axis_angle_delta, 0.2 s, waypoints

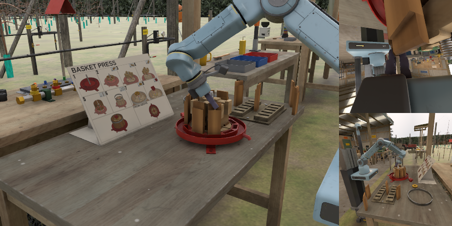R 548 39 951, -48 -34 -81, 58 -81 0, 8. Base. Camera 93 908 1256, 56 -76 -32, -81 -59 -1

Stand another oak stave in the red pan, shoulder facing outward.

position: 0.0 0.0 -0.2; gripper: 1.8
base: 0.0 0.0 0.0
